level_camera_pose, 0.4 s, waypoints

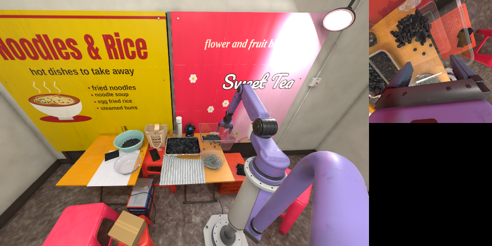R 364 695 907, 0 99 16, 97 4 -24, 94. Camera 906, 0 55 83, 100 0 0
R591674477500599516597504476094

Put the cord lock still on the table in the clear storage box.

R591673476500599516597504476094
